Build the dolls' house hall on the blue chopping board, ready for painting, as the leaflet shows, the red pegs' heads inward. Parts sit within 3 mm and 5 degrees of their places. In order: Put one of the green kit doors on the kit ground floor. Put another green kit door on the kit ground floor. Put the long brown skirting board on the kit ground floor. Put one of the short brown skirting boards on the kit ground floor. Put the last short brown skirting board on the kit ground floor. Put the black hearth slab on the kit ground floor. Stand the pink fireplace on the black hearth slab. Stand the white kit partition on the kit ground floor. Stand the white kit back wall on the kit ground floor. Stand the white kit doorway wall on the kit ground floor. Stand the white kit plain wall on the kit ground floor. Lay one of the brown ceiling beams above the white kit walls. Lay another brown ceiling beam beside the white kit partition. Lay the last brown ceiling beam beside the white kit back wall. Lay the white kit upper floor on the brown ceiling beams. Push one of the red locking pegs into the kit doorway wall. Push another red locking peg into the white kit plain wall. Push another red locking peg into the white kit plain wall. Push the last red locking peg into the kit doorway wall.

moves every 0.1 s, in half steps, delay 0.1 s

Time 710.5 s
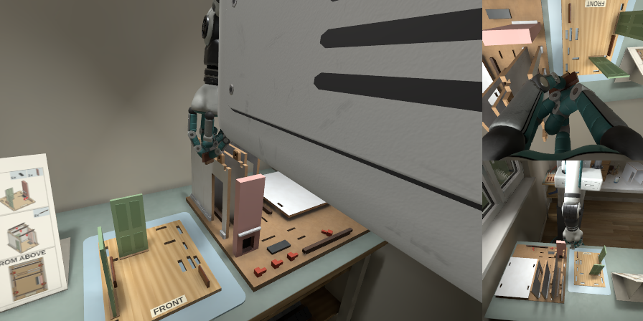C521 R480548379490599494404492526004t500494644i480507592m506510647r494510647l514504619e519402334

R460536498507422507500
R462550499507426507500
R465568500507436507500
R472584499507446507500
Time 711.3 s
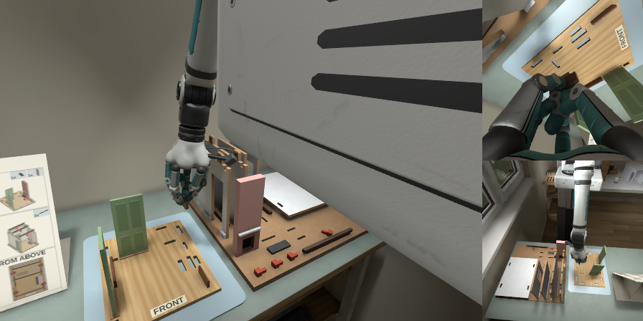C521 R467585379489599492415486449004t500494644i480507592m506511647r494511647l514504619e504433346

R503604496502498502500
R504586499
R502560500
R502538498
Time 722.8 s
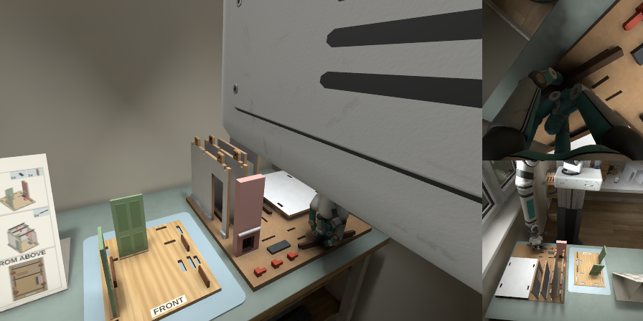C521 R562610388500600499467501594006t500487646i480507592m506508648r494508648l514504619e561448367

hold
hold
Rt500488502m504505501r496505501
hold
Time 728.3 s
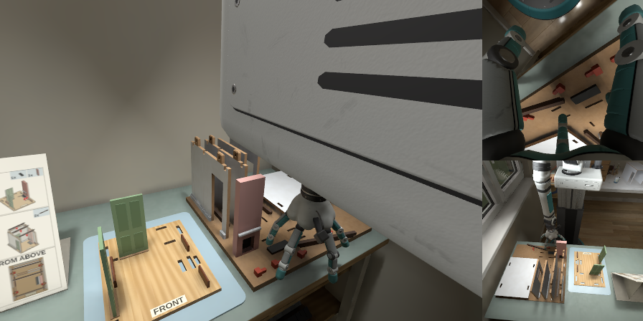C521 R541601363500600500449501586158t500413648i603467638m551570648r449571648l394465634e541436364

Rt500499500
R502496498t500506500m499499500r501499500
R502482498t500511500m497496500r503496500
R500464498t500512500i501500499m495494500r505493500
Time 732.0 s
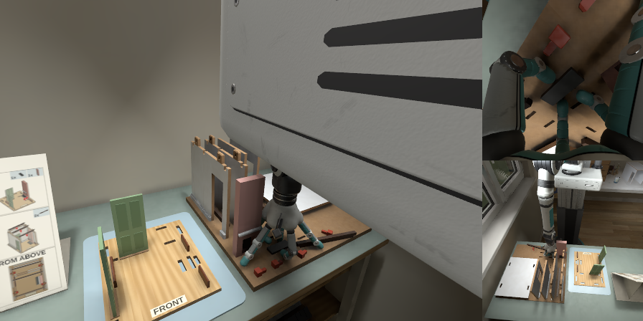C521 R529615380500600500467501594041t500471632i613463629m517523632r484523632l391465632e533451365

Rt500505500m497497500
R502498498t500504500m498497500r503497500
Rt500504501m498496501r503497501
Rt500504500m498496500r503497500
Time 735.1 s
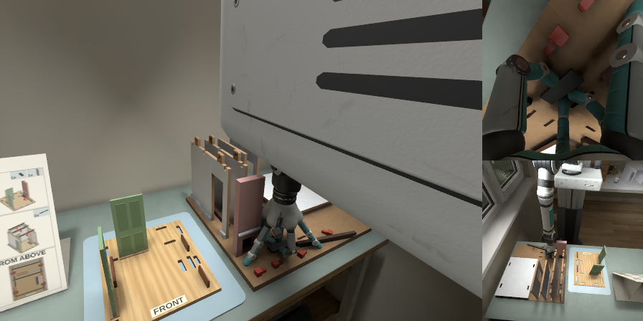C521 R529614381500600499466501594024t500478632i605466636m509514632r489518631l394466636e533451365

hold
R502486498l498498498
R502470498
R503448496
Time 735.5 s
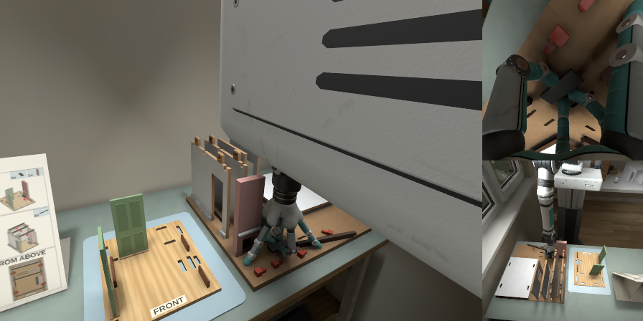C521 R529612381500600499466501594023t500478632i603466637m508514632r489517631l395466636e533448365

R502426498
R502400500
R500384500
R500374498
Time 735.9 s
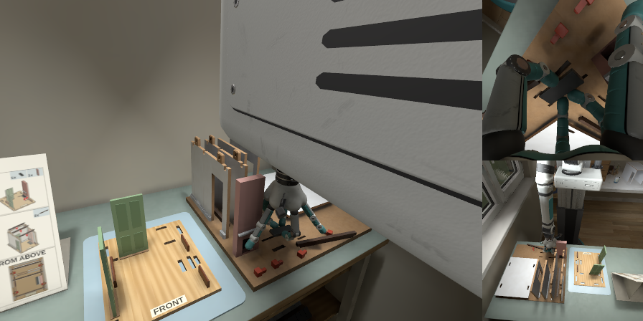C521 R529594380500600500466500594023t500478632i603467638m508514632r488517631l394465636e535429359

R502372498
R500376498
R494384497500504500500
R478404496500512500500
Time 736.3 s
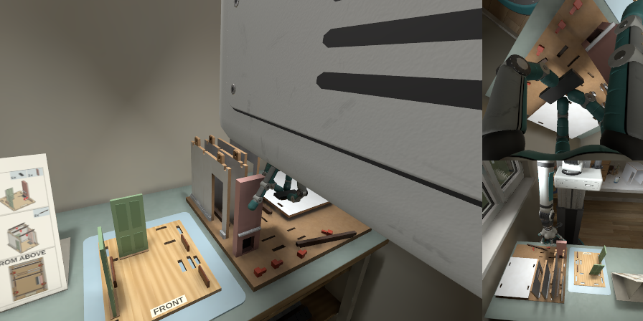C521 R529567380500600500467500594023t500478632i603467638m508514632r488517631l394465635e538406346

R460426495498522500500
R437450490498534500500
R415468486500546502500
R398482481500558502500
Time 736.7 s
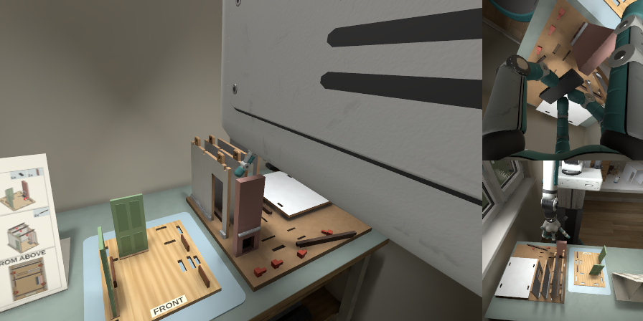C521 R520554379500600500482500598023t500478632i603467638m508514632r488517631l394465635e535399338

R386494477500566500500
R386502470500570500500
R391504465500572502500
R401508461500572502500
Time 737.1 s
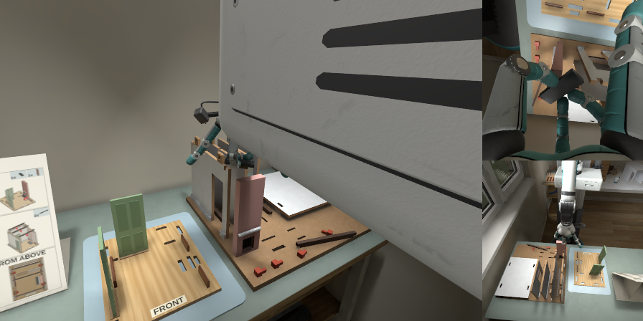C521 R493552373501600500536500593023t500478632i603467638m508514632r488517631l394465635e519400331

R410514457500570502500
R424528461502562502500
R439542468502550502500
R458566476500536502500
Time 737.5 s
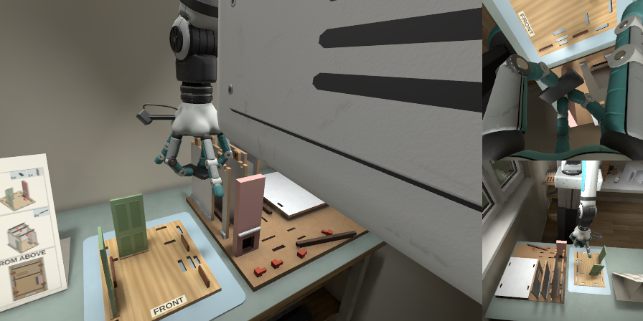C521 R474557364500600501575499566023t500478632i603467638m508514632r488517631l394465635e507406329

R474590485500524502500
R487610493500514502500
R498622498
R502624498
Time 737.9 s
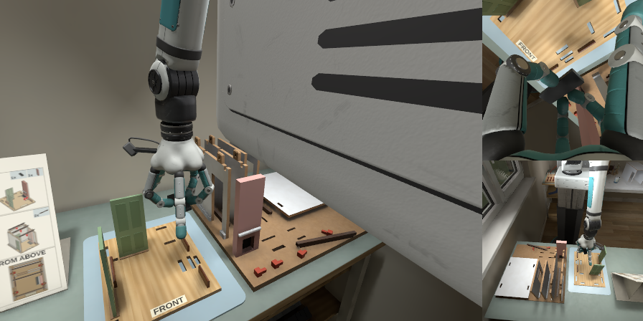C521 R468578362500600500585500553023t500478632i603467638m508514632r488517631l394465635e497425335

R502620498
R502606498
R504588499
R504564501
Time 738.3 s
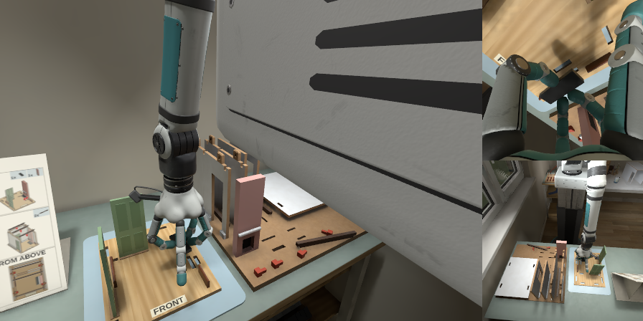C521 R468601361500600500585500553023t500478632i603467638m508514632r488517631l394465635e492442339

R502544498
R502522498
R502506500
hold
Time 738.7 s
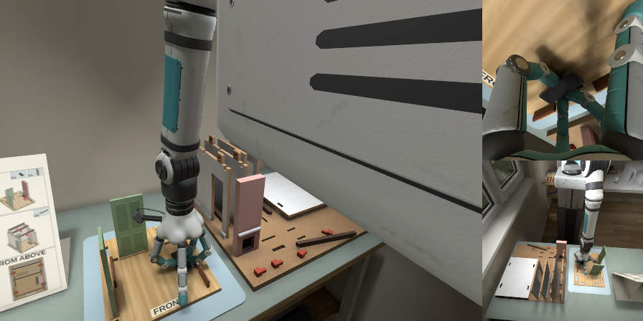C521 R468612361500600500585500553023t500478632i603467638m508514632r488517631l394465635e491452341

hold
R502498500502506500500
R504498501502512500500
R504498501502514500500
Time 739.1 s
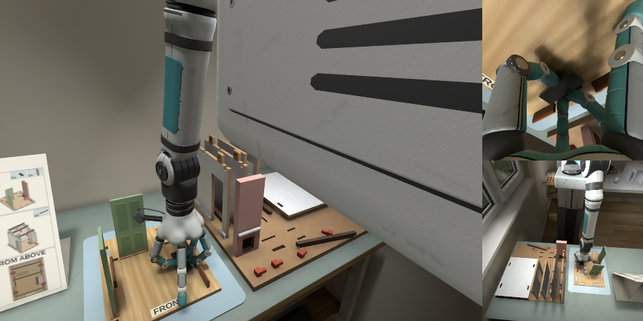C521 R468612362500600501587500549023t500478632i603467638m508514632r488517631l394465635e491452341

R504498503502512500500
R502498500502508500500
hold
hold
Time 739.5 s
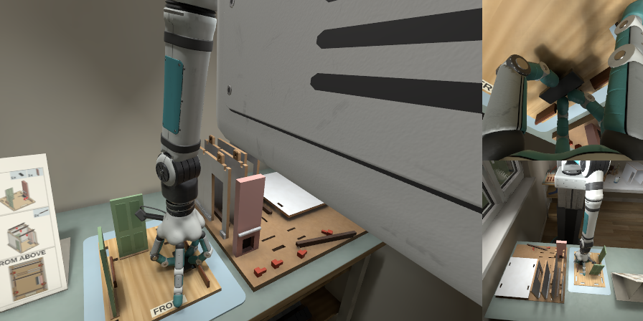C521 R469612362500600502590499543023t500478632i603467638m508514632r488517631l394465635e491452341

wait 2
R504498501
hold
R502500500
R502502500
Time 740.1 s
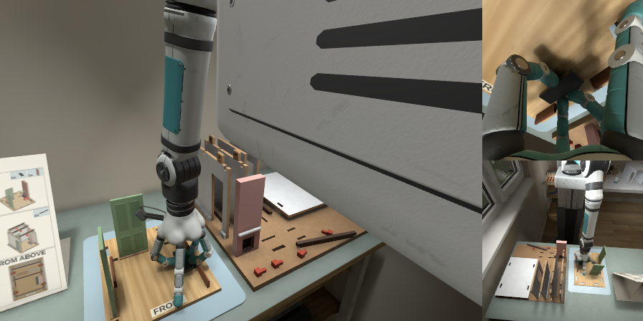C521 R469612362500600502590499543023t500478632i603467638m508514632r488517631l394465635e491452341

R502502500
R502502500
R502504498
R502504498
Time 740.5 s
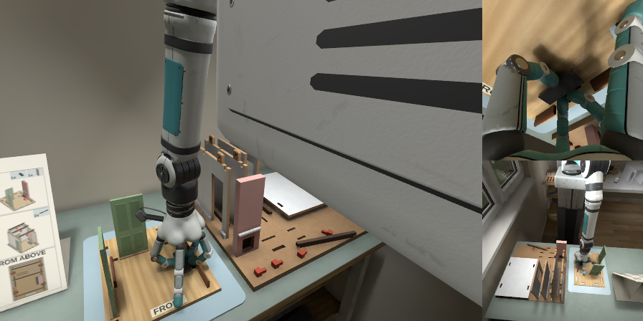C521 R469613363500600502590499543023t500478632i603467638m507514632r488516631l394465635e491453341

R502506500i502499498l497500498
R502506500l497501498
R502504500l497502498
R502504500i503500498l497502498
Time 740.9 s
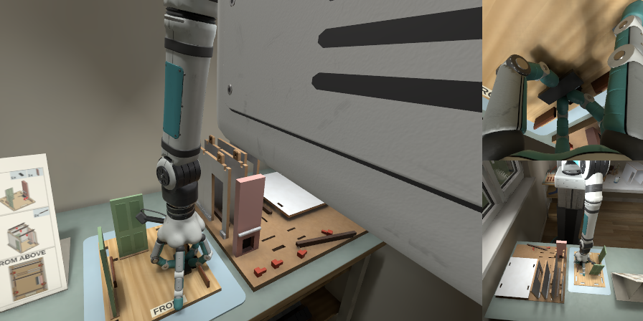C521 R469614362500600502590499544023t500478632i603467638m507514632r488516631l391465633e491454341

R502498500
Rl498500498
hold
Ri502499498l499497498
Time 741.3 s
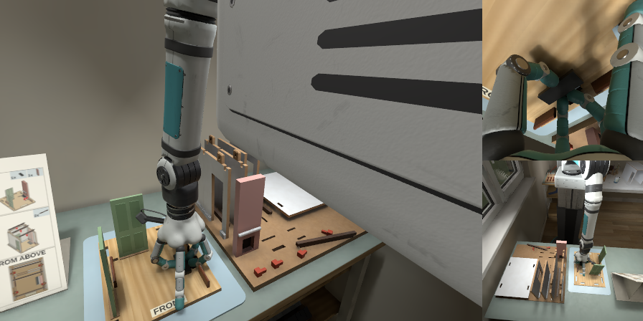C521 R469614362500600502590499544023t500478632i604467637m507514632r488516631l391467633e491454341

Ri502498498l499496498
Rl499496498
Ri501498499l499497499
Rt500502499i501500500m500497499r500499500l499499499
Rt500499500i500501500m501500500r500501500l500502500
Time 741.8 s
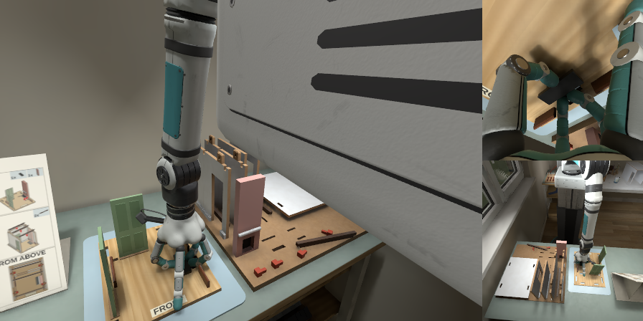C521 R469614363500600502590499544023t500478632i605465636m507514632r488516631l391463632e491454341

hold
Rt500499500i499501501m501501500r499501500l498501499
Rt500499500i498501502m501501500r499501500l496499496
Rt500498500m501502500r498502500l501500501
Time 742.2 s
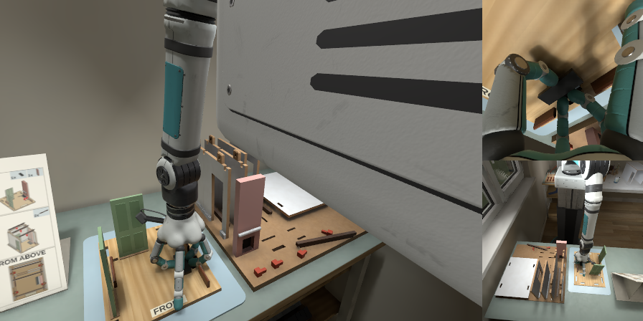C521 R469614363500600502590499543025t500476632i604466637m508515632r488517631l390465632e491454341

Rt500496500m503504500r497504500l502501502
Ri499500500r498502500l501500501
Rt500499500i501500500l501501501
Rl502501502
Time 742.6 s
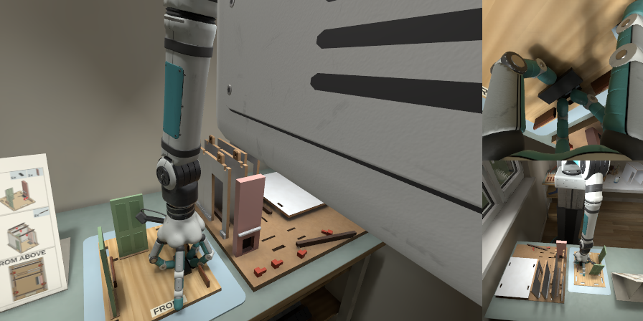C521 R469614363500600502590499543033t500473632i603467638m510518632r485520631l390465632e491454341

hold
Ri502499498l502501502
Ri501500500
Rl501500501
Ri499500501
Ri498500502
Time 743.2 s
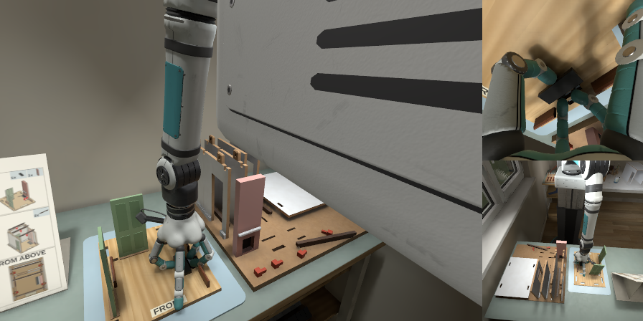C521 R469614363500600502590499543033t500473632i605466636m511519632r485520631l391465633e491454341

Ri499500501
hold
hold
R504480499
R504458499
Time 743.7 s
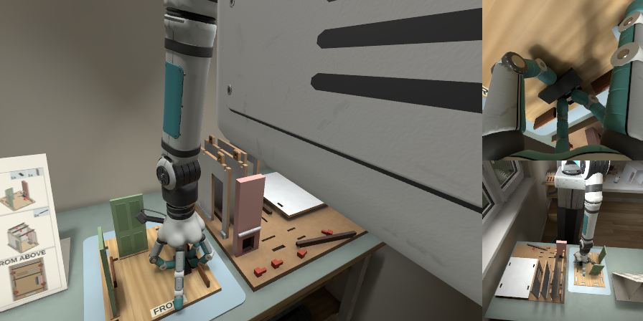C521 R469614363500600502590499543033t500473632i604466637m511519632r485520631l391465633e491454341

R506438501500496500500i503499498m502501500r500500501l499500499
R512430502500490500500i506498495m504503500r500501501l497499497
R515448505500482500500i505498496m504503500r499501501l496498496
R519478506500480498500i504499496m503502500r499501501l496498497
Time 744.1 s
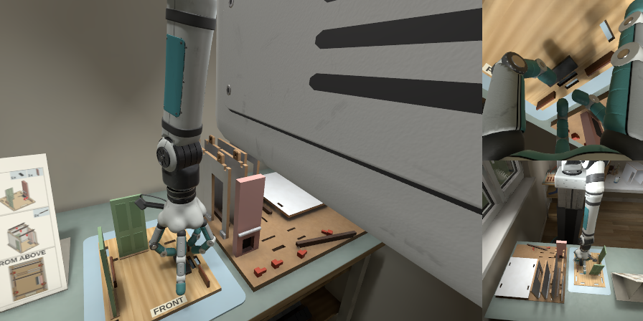C521 R470601363499600502588499548035t500473632i607465635m513520632r485520631l392465634e493440340

R515508505500484498500i504499496r499501501l496499496
R510524502500488500500i504499496l497499497
R506518499
R502504500
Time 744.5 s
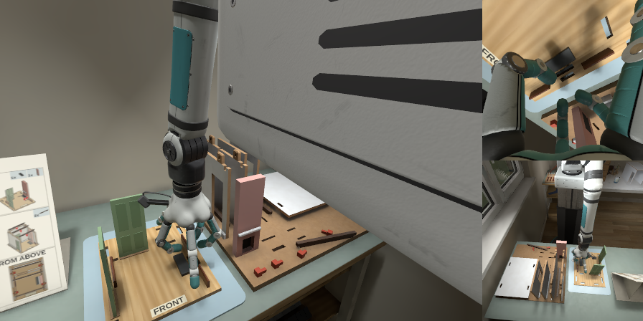C521 R473603364500600502582499558037t500473632i611464630m515522632r484521632l388464630e494443342

hold
hold
Rt500500501
Rt500493506m505506506r496507506
Rt500474515m516522515r484522515
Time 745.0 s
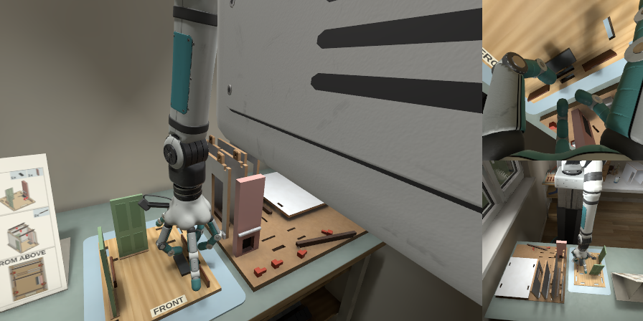C521 R472604364500600502582499558041t500471635i612464629m516523634r483523634l388463629e494443342

Rt500454515m527536516r473537516
Rt500453507m531542507r469542507
Rt500465499m521528500r480528500
Rt500481497m512516496r488516496
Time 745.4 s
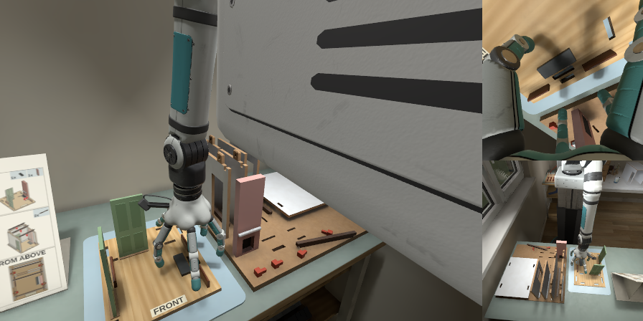C521 R472604364500600502582499558147t500419648i612464629m548566649r452566649l388463629e494443342

hold
hold
Rt500499500m501502500
hold
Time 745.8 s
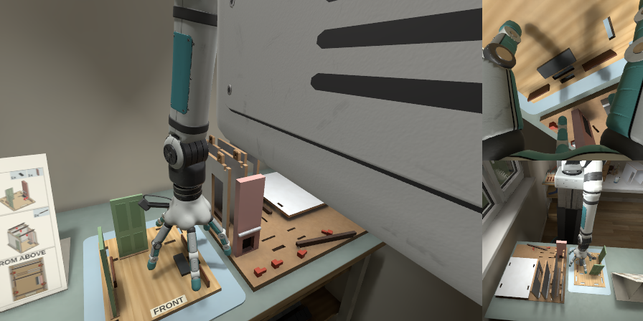C521 R472604364500600502582499558158t500410647i612464629m553572646r447572646l388463629e494443342

R502496498t500504500m498498500r501498500
R502480498t500508500m496494500r504495500
R502460498t500510500m494493500r505493500
R502432500t500510500m494492500r506492500
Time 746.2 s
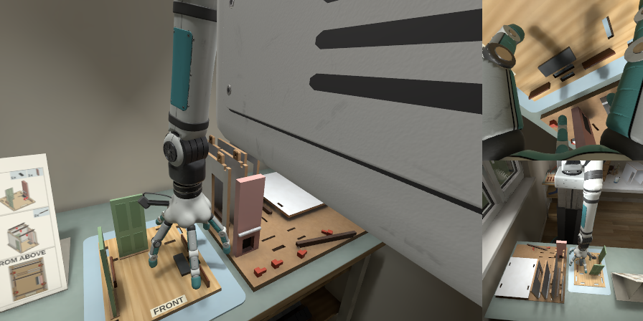C521 R472599364500600502582499558150t500418647i612464629m549567647r451567647l388463629e494439341

R504406499t500508500m494492500r506492500
R504382499t500506500m494492500r506492500
R504370499t500505500m494491500r506492500
R506368499498496500500t500505500m494491500r507491500
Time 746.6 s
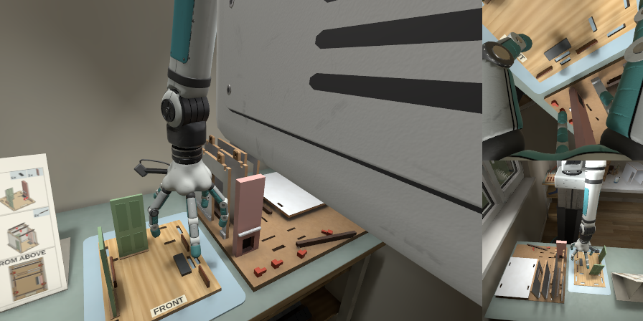C521 R473579364499600503582499558129t500427647i612464629m542558647r457558647l388463629e498424337

R512376500498490500500t500506500m494491500r507491500
R528400503498476498500t500507500m494491500r507491500
R546428505498460498500t500508500m493491500r507491500
R564452506498442498500t500508500m493491500r507491500
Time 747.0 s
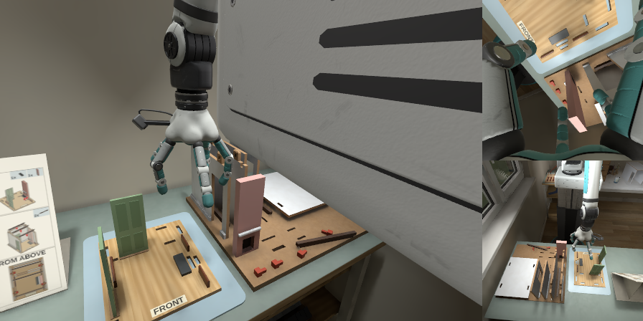C521 R477555364500600502573499568106t500435647i612464629m535547647r466548647l388463629e509404328

R575466510500428500500t500508500m493491500r507490500
R577476514500420500500t500508500m493491500r507490500
R574482518498418498500t500508500m493490500r507490500
R565488524498416498500t500509500m493490500r507491500
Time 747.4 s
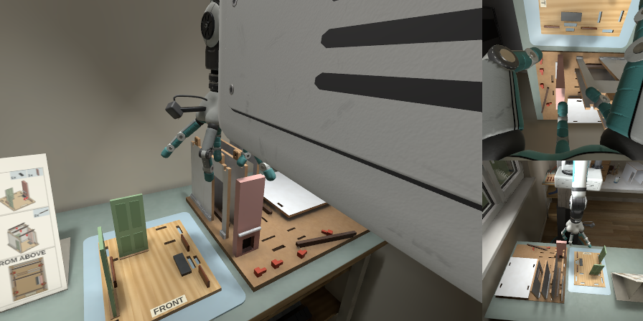C521 R492548367499600501527499596081t500445647i612464629m526537647r474536647l388463629e520396327

R555494531500416498500t500510500m493490500r507491500
R547502531500424498500t500511500m493491500r507491500
R540512528500432500500t500511500r506491500
R528528522500448500500t500511499m496495499r503495499
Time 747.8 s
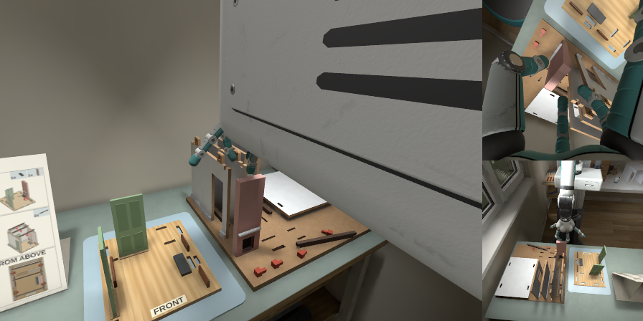C521 R503548373499600500469500595054t500458647i612464629m518525647r482525647l388463629e527395330

R522542514500464500500t500511499m497496499r502496499
R511544506500480500500t500511500r501498500
R506538501t500502499m499498499r502498499
R502522498t500509496i497501503m494491496r507491496l503501503
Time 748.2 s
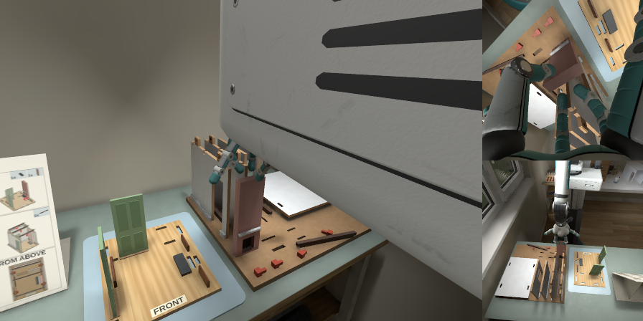C521 R507558376499600500447500585037t500471647i612464629m515521646r485520646l388463629e526402338

R502506498t500503500i501500500m500499500r501500500l499500500
Rt500503499i500499500m499499499r501499499l500501500
Rt500510496i496501503m495494497r504494497l502501502
R502500498t500500502i500500499m502502502r498502502l499499499
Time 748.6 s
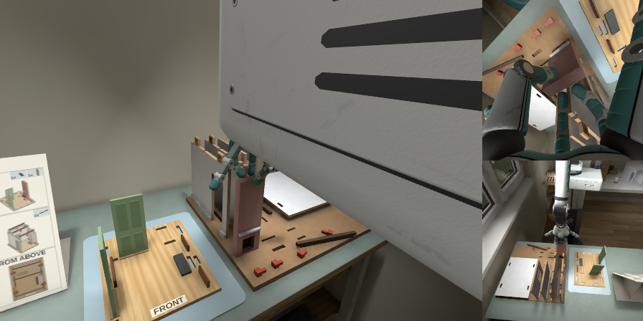C521 R507559376499600500447500585026t500478644i611464631m512516644r489516644l390465632e526403339

R502508500t500500501i501500500m500500501r500500501l498499498
R500518500t500495503i503499497m504505503r496505503l497499497
R500522500
R502522498t500498501m502503501
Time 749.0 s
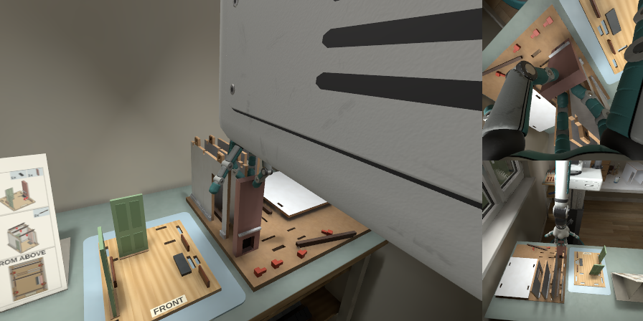C521 R506562376499600500447500585030t500477646i612464630m513518646r487518646l388464630e525405340

R502512498
hold
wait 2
Rt500503500m498497500r502497500
Rt500505500m497496500r503496500
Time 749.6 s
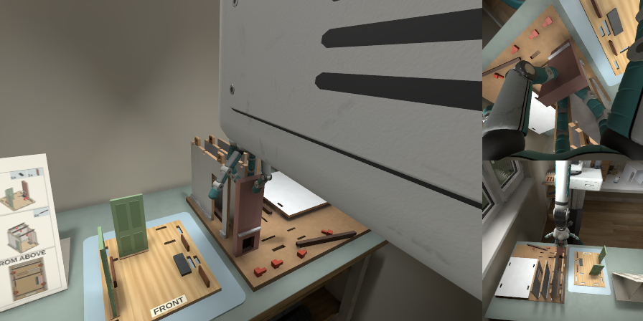C521 R506564376499600500447500585033t500475646i612463629m515520647r486520647l387463629e524407342

Rt500505500m497496500r503495500
Rt500505500m497496500r503495500
Rt500505500m497496500r503495500
Rt500500499m497496500r501499500
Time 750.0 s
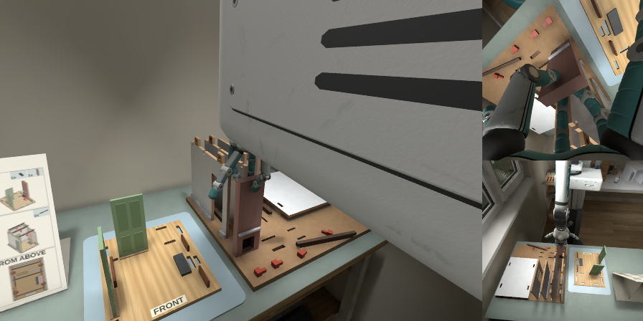C521 R506564376499600500447500585023t500481647i612463629m512516647r489515647l387463629e524407342

Rt500501499m499499499r502498499
Rt500511494i499500501m495492495r506491494l502501502
Rt500521488i497501503m491486490r511484489l506502505
Rt500527483i495502504m487481486r513480485
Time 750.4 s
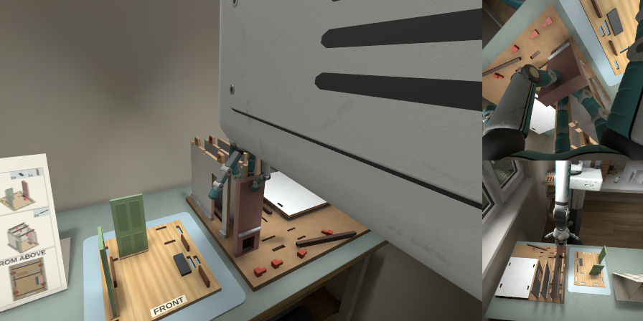C521 R506564376499600500447500585018t500482646i612463629m509514646r491514647l388464630e524407342

Ri494502505l506502505
Ri494502505m491482487r510480486l506502505
Ri494502505m492481487r509479486l506502505
Ri494502504l506502504
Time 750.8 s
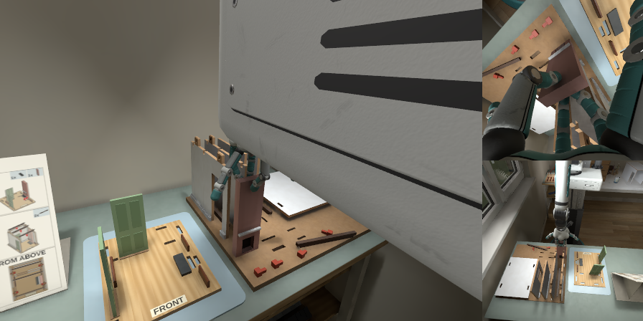C521 R506564376499600500447500585015t500484646i606465634m507513645r493513646l395466636e524407342

Ri494502504l506502504
R502488500i494502504r508479486l507502504
R502474500i494502504m493481487l507502504
R500466498500502500500i494502503l506502503
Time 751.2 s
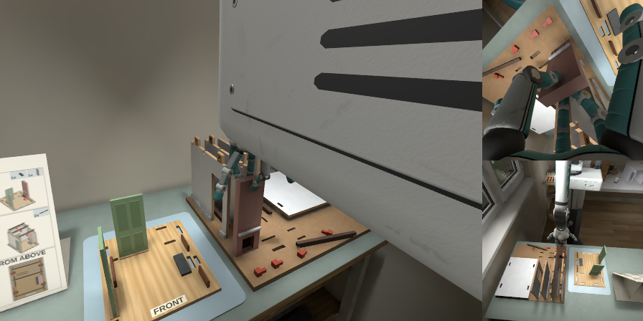C521 R506564376499600500447500585015t500483646i599468639m507513645r493513646l402469641e524407342

R495468495500508500500i494502503r507478486l505501503
R483478491500522500500i495502503m494480488l504501502
R470490488500538500500
R456498484500554500500i497501502
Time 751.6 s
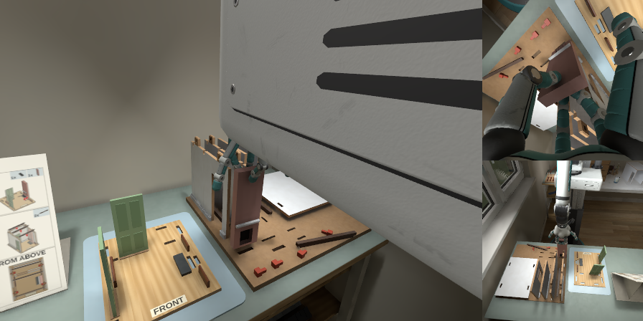C521 R503558375499600500458500591015t500483646i592470644m507513645r493513646l409470645e524402337

R443502479500570500500
R437500476500578500500
R438496474500584502500t500525483m495480488r506478486l501500500
R439486476500586502500
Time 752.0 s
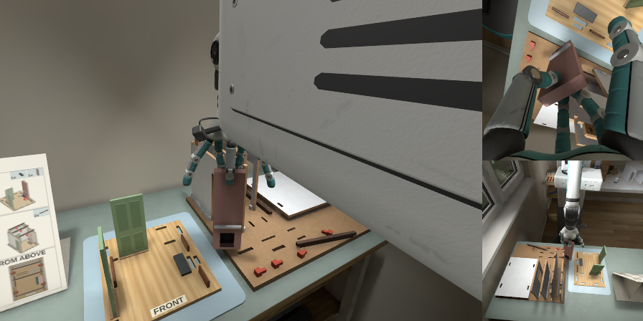C521 R491558371500600500510500600015t500483646i589471645m507513645r493513646l410471645e516404334

R445476477500586502500
R451474481500582502500m496480488r505478486
R458476484500572502500
R468488488498558502500
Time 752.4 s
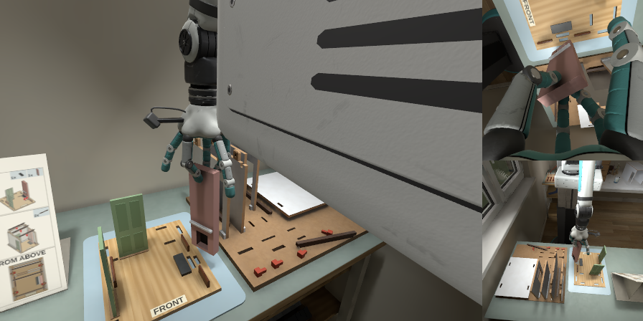C521 R480555367500600501561500579015t500483646i589471645m507513645r493512646l411471645e512402329

R478502490498544500500r504478487
R487518493500528500500
R494526497t500526482m497480489
R500524498
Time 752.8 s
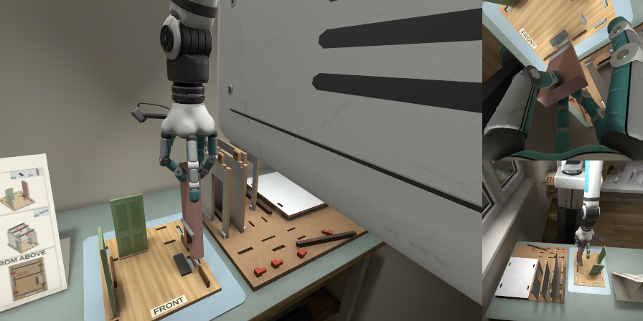C521 R474555365500600500584500554015t500483646i589471645m507512645r492512646l411471645e509404328

R502510498500500500500
Rm498480489r503478488
R504496499
hold
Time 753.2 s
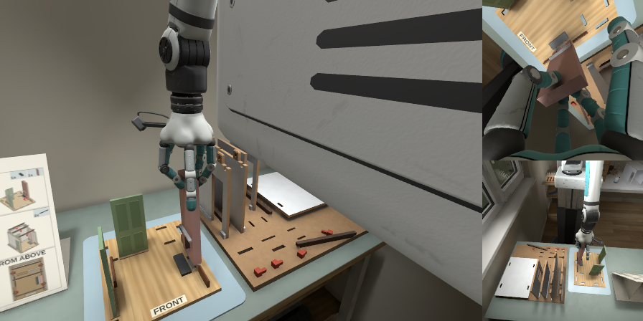C521 R473559364500600500585500553015t500483646i589471645m508512645r492512646l411471645e507406329

hold
Rm499480490r502477488
R498498498
R496500497
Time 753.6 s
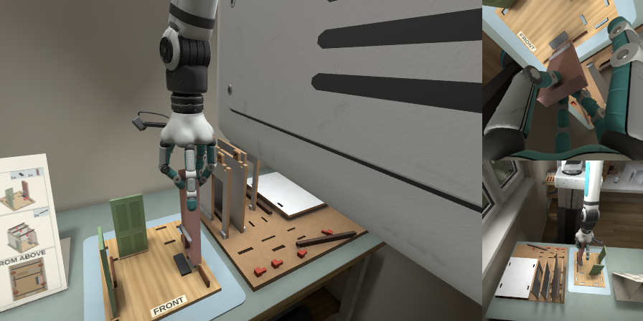C521 R473559364500600500585500553015t500483646i589471645m508512645r492512646l411471645e507406329

R498504498
R502506500
R502508500m500480490r501477488
R502508500
